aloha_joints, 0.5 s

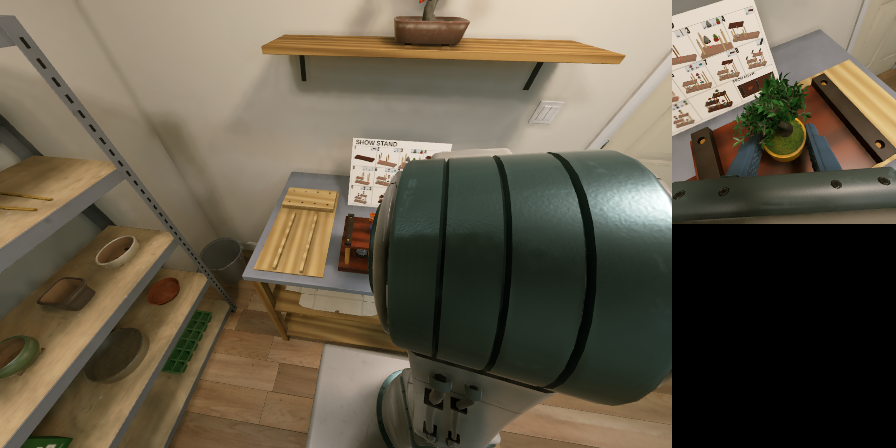R joints 80 -17 69 135 28 3 -9, 517 -75 302, 71 -30 -64, -39 -92 0, 45. Torso joints 529. Base. Camera 2 162 721, 68 10 -73, 15 -99 0
[1.393, -0.289, 1.208, 2.350, 0.495, 0.050, -0.158, 0.41, 0.529, 0.000, 0.000, 0.000]

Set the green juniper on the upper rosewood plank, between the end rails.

[1.464, -0.262, 1.295, 2.372, 0.492, -0.009, -0.154, 0.38, 0.529, 0.000, 0.000, 0.000]
